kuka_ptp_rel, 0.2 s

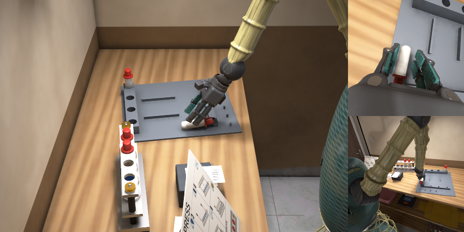R joints 146 22 6 131 4 14 137, 668 -209 66, 52 24 -82, 43 -90 0, 41. Torso joints 588. Base. Camera 200 1129 1088, 31 -75 -59, -93 -37 -2

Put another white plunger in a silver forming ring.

PTP_REL {A1 -2.18, A2 0.60, A3 0.52, A4 -0.25, A5 -0.13, A6 1.68, A7 -0.71}
